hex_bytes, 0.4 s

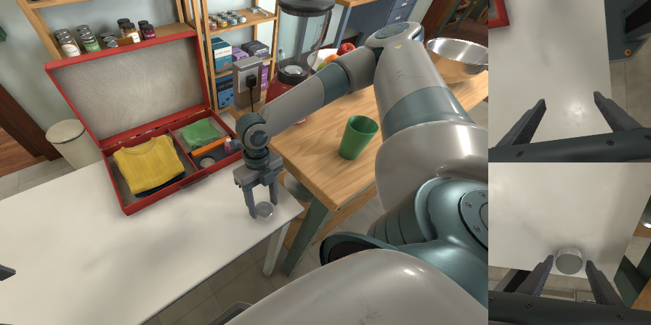R 59 587 326, 15 96 -22, 83 0 56, 68. L -449 481 69, 0 100 0, 56 0 -83, 100. Base. Camera 623, 0 76 65, 100 0 0

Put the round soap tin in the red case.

7FA7F682A7F980580378F800800800800800800385800800800
